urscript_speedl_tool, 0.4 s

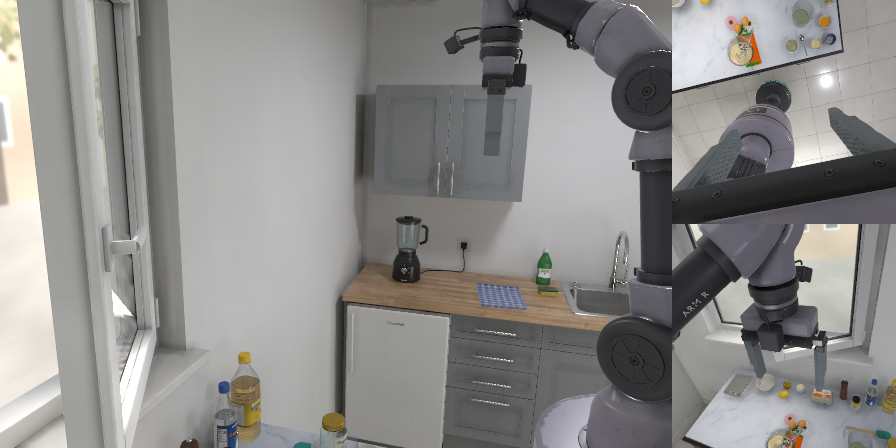R 272 55 895, 0 100 0, 28 0 96, 110. Camera 1873, 0 22 98, 100 -1 0

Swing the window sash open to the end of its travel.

speedl(in_tool([0.049, -0.010, 0.013, -0.06, 0.09, -0.20]), a=5)
rq_move(0)
